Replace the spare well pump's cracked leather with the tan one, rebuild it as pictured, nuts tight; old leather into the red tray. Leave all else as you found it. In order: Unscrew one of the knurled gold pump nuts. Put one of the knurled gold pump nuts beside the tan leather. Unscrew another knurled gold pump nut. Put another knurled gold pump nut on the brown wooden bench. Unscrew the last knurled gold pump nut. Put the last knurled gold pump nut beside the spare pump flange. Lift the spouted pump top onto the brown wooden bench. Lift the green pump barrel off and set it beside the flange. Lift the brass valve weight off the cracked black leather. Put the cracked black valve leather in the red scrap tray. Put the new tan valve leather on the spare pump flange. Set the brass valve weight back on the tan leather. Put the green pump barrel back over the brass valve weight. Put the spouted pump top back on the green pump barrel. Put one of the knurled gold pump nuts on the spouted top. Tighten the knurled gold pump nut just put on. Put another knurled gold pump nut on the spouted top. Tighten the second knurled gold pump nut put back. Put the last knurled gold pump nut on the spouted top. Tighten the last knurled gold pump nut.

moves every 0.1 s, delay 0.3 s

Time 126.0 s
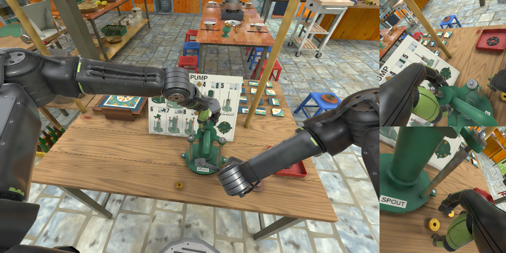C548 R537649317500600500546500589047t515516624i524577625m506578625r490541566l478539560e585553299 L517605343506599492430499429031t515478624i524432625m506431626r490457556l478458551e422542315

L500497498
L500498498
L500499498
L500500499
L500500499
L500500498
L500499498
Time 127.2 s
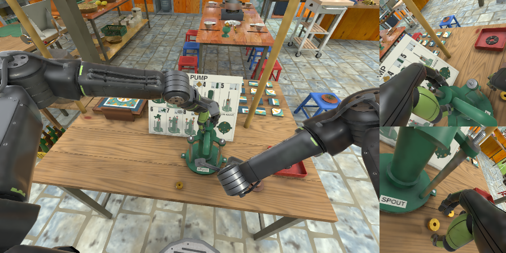C548 R537649317500600500546500589047t515516624i524577625m506578625r490541566l478539560e585553299 L517607343506599492429499430031t516477624i524432625m506431626r490457556l478458551e422544315

R499511498t500505500m500495500
R499512499t500504500i500496500m500495500
R500510499t500504500i500496500m500495500
R500506499t500504500i500496500m500495500
R500503499t500504500i500496500m500495500
Rt500504500i500496500m500495500
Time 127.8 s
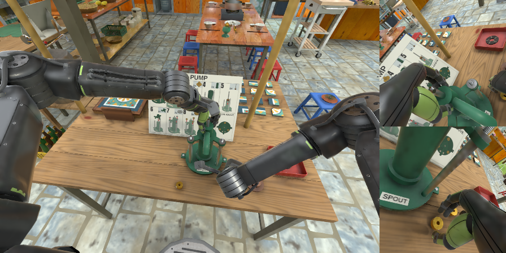C548 R536654317500600500546500589034t515522624i524571625m506571626r490541566l478539560e583557300 L517607343506599492429499429031t515477624i524432625m506431626r490457556l478458551e423544315

R500500498t500504500i500496500m500495500
Rt500505500i500496500m500497500
Rt499500500i500496500m500500499
Ri500495500
Rt500508498i499497499m500494498l501500499
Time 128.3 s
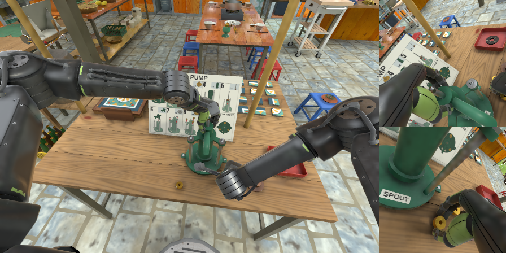C548 R536656317500600500546500589023t515527625i524565625m506565626r490541566l478539560e583558300 L517607343506599492429499429031t515477624i524432625m506431626r490457556l478458551e423544315

Rt502520495i498494498m500490497r500500497l501500497
Rt502519495i499495498
Rt502520494i499493498m499491497
Rt502521493i499492497m499490496r500500497l500500498
R500500500l500500498
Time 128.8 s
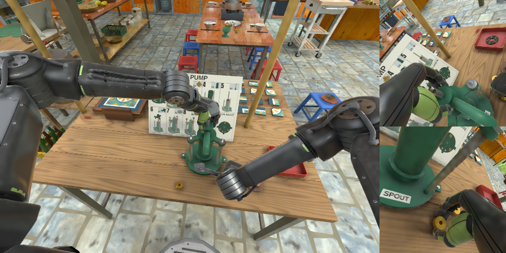C548 R536656317500600500546500589020t515528625i523563625m506563625r490541564l479539558e583558300 L517607343506599492429499429031t515477624i524432625m506431626r490457556l478458551e423544315

Rt502519494m500489496r500500497l500500498
Rr500500497l501501498
Rt502522493i498490497m500488495l501501498 L500498499
Rt503525491i498489496m500487494r499501497l500501498
Rt503528490i498488496m500486494l500500498
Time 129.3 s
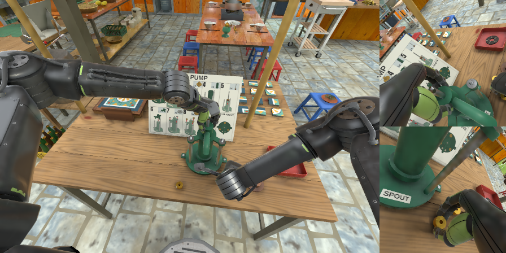C548 R536656317500600500546500589019t515529624i524563625m506563625r491540560l479540555e583558300 L517607343506599492429499429031t515477624i524432625m506431626r490457556l478458551e423544316

Rl500501498
Rm499486494r500501499l500501499 Lt502466488i498516495m500517494
R500494501t503528489l500501499 L500500499500501500500t501483496i499508498m500508498
R501486503 Lt500501500i500499500m500500501
R502475508r500501499 L499499498t500502500i500497500m500498500
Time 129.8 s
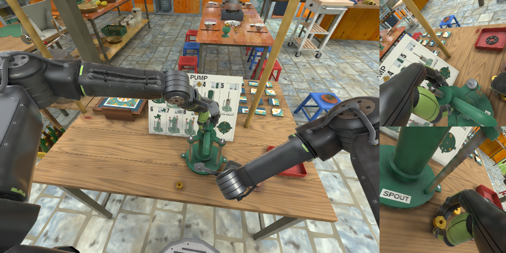C548 R536656317500600500546500589019t516529624i524563625m507563625r490541557l479541552e583558300 L517607344506599492429499429031t515477624i524432625m506431626r490457556l478458551e423544316

R503465514 Lt500503500i500495500m500495500
R504459520 L500492498t500507500i500491500m500491499r500502502l500501502
R505456522 L500482498m500492499r500501504l501502503
R506455523 L495473500500497501500t500503500i500496500m500496499r500502507l501502506e497483496
R505455523 L488469501501494501500t500499500m500501500l500500504e491480493
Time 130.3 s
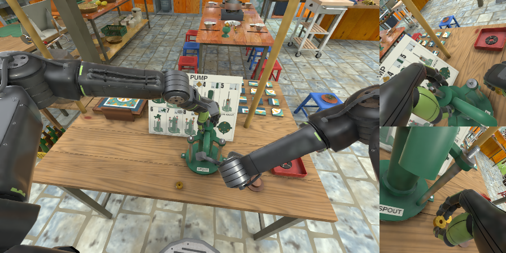C548 R538642324500600500546500589019t516530624i524563625m506563625r490542556l478542551e587547298 L517607343506599492429499430041t515482624i524427625m506425626r490457556l478458551e422543315

R505455523t502526490i498487496 L477482504501489501500r500500504l500501503e486488492
R505455524 L468504506500484501500r500500502l500500502
R504455524500500501500 L464520506500481501500r500500502
R503456525e503477489 L465525503500481501500l500500502
R493464525 L471528496501481502500r500500502
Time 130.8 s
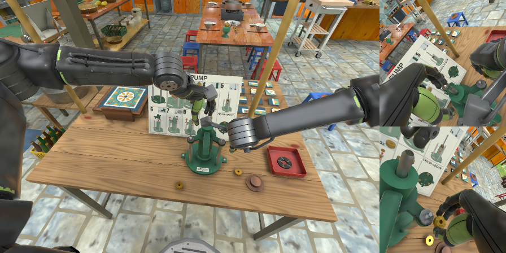C548 R541619337500600500546499589019t516530624i524563625m506563625r490542556l478542551e592531292 L508598346506600494440498420047t515484625i524422626m506423626r490459563l478461557e416537312

R477476526 L477531487501481502500r500501501
R465488526 L482534481501481502500r500501501
R458495526 L483536479500481501500e504517504
R460499522 L484536478500481501500
R468501517 L484536478501481502500
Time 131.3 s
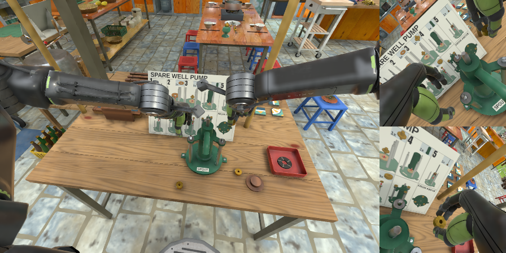C548 R536603350500600500546500589019t516530624i524563625m506563625r490542556l478542551e588524291 L494612343505600496469498405046t515484625i524423626m506423626r490459566l478461559e410543310

R479505511 L486536477501480502500
R488508506 L488535477500480501500
R495507503 L494532474500481501500e519529506
R499503500 L503529470500481502500e530530509
R501500499 L511524468501481502500e538530510
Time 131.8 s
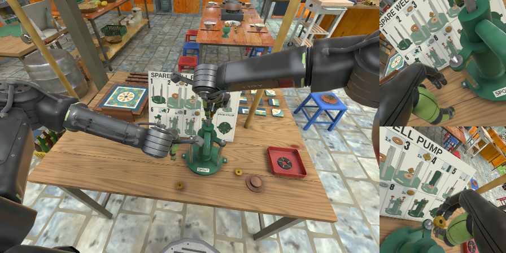C548 R518606360500600500546500589019t516530624i524563625m506563625r490542556l478542551e570529299 L485634331503600499508498400046t515484625i524423626m506423626r490460566l478461559e414559313

L515522467501482502500
L515518470500484502500
L513515476500487501500
L508509485500492500500
Rt501526490m500485493 L503503493
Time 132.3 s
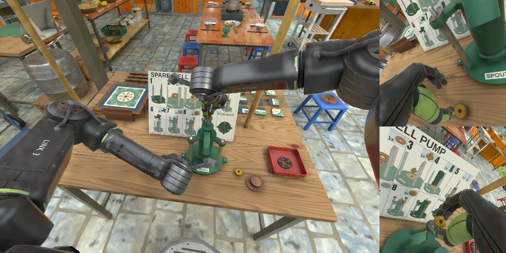C548 R518607360500600500546500589019t516530624i524563625m506563625r490542556l478542551e568530300 L489647315500600500540500409046t515484625i524423626m506423626r490460566l478461559e432576316

hold
L500499499
hold
hold
hold
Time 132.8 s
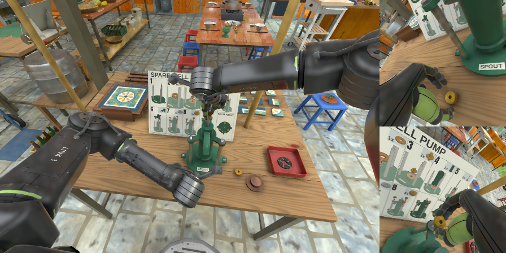C548 R518607360500600500546500589019t515529624i524563625m507563625r490542556l478542551e569530300 L491650311500600500547500412046t515484625i524423626m506423626r490460566l478461559e436580315

L500500500
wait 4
R501499498
R501501497500500499500
R500503498
R500504498
R500504499
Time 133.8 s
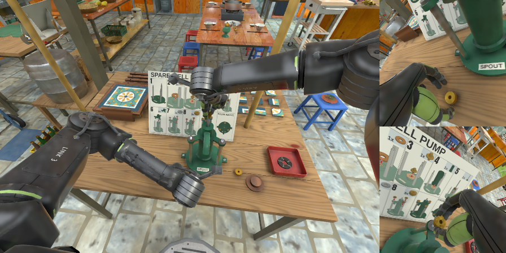C548 R518607360500600500546500589019t515529624i524563625m507563625r490542556l478542551e569530300 L491650311500600500547500412046t515484625i524423626m506423626r490460566l478461559e436580315

R501504499
R500505499
R500505499t503526490
R500504499e501508502
hold
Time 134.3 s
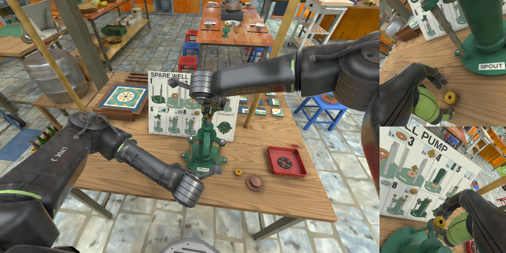C548 R518610360501600500546500589019t515529624i524563625m507563625r490542556l478542551e568532301 L491650311500600500547500412046t515484625i524423626m506423626r490460566l478461559e436580315

hold
hold
R500500498500513500500
R500499498501528500500
R499499499501542500500e469523508
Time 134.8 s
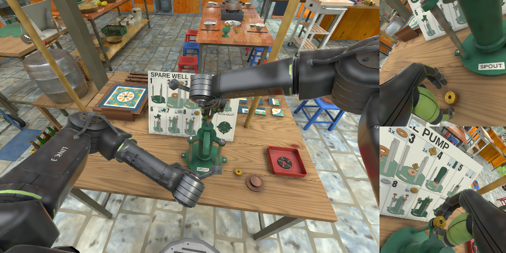C548 R518611360501600500546499589019t515529624i524563625m507563625r490542556l478542551e568533301 L491650311500600500547500412046t515484625i524423626m506423626r490460566l478461559e436580315

R498499499501550500500e467542509
R499499499500551501500e464548507
R499499498500549501500t505526490m499484492e458539502
R499499498500534500500
R499499498500515500500
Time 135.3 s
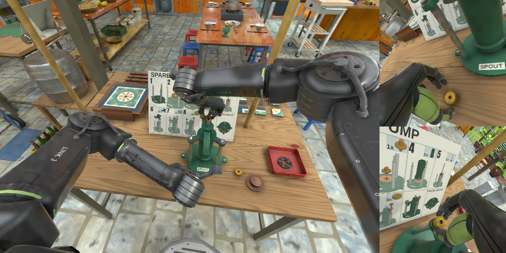C548 R518611360501600501586499550019t514529624i524563625m507564625r490542556l478542551e557543304 L491650311500600500547500412046t515484625i524423626m506423626r490460566l478461559e436580315

R499499498
hold
Rt503524492i497488496m499486494
Rt501511497i499495498m499493497
R499498499t500499500i500501500m500501500
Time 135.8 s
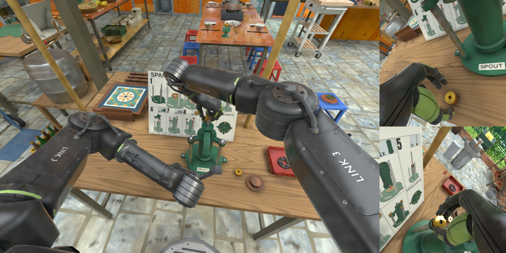C548 R518611360501600500600499502019t516530624i524563625m507563625r490542556l478542551e545553304 L491650311500600500547500412046t515484625i524423626m506423626r490460566l478461559e436580315

Rt500497500i500502500m500503500
R500499499t500495500i500504500m501504500
R502500499500498500500t500487500i500512500m500512500r500498502l500499501
R505501499500498501500t499485500i500518499m500518499r500498506l501498505
R507500499500498501500i499514500m500514500r500500505l500499504
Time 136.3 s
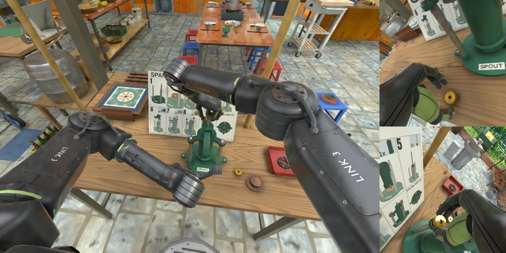C548 R518611360501600500600499503024t516527624i525566625m506567625r490542556l478542551e545553304 L491650311500600500547500412046t515484625i524423626m506423626r490460566l478461559e436580315

R508499499i499506500m500505500r500500504l500499503
R508499499500499500500i499500500r500500502l500500502
R510499500500499500500i500498500r500500502
R511499504r500500502l500500502
R511498511500499500500r500500502
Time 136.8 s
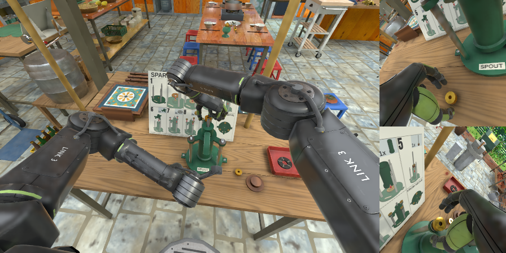C548 R520612360500600500600500505056t515512624i524583625m507583625r490541561l478540555e548552304 L491650311500600500547500412046t515484625i524423626m506423626r490460566l478461559e436580315

R514499511501499500500t501502500r500500502l500500502
R518499505501499500500t502506500r500500502
R520499496500499500500t501508500
R518499488t498511500r500499501
R510499482500499500500t493512500l501499501
